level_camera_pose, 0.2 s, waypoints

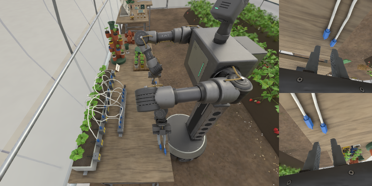R 103 823 925, -1 82 57, -100 0 -1, 23. L 108 820 298, 2 82 -57, 100 0 4, 23. Base. Camera 884, -3 75 66, 100 4 0
R526706481499582557400500499023 L527705325502582443600500504023 B500500500

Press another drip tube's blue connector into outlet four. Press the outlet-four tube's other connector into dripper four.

R525709481 L527709325501582443600500502024
